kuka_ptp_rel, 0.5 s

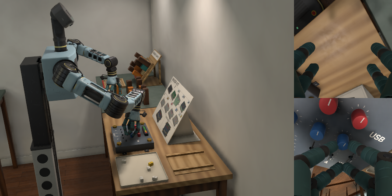R joints 56 25 -83 92 -109 99 -52, 368 -96 71, -29 -16 -94, 48 -88 0, 12, tips 18 -14 131, 19 14 131, -19 6 128, -19 -6 128. L joints 86 91 -106 132 77 -75 -84, 329 333 156, 0 0 -100, 60 80 0, 80, tips 19 48 131, 19 -48 131, -19 -47 131, -19 47 131. Torso joints 831. Base. Camera 181 -1826 902, 16 93 -34, 98 -18 -4

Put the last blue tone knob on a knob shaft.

R: PTP_REL {A1 -0.05, A2 -0.04, A3 -0.04, A4 -0.12, A5 -0.06, A6 -0.08, A7 -0.07}
R: GRIP(21.0)
R: SET_thumb({thumb_x 0.0, thumb_y -9.5, thumb_z 2.1})
R: SET_index({index_x 0.0, index_y 13.7, index_z 3.4})
R: SET_middle({middle_x 0.0, middle_y 8.3, middle_z 2.1})
R: SET_ring({ring_x 0.0, ring_y -8.6, ring_z 2.3})
L: GRIP(80.3)
